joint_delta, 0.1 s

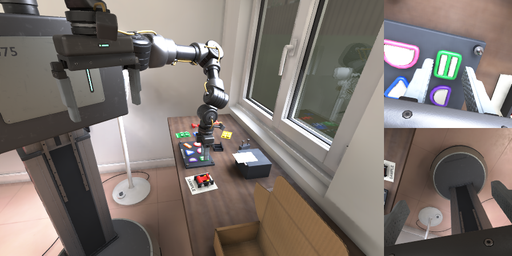R joints 132 -3 -87 117 -68 37 -143, 316 34 428, 0 0 -100, 0 -100 0, 110. L joints 69 87 -116 126 -49 -27 -7, 226 483 40, 0 0 -100, 80 -60 0, 40. Torso joints 721. Base. Camera 655 -116 555, -58 68 -45, 75 66 2

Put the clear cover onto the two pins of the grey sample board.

R500500499499500500499500 L561517567542368549580500 B500500500
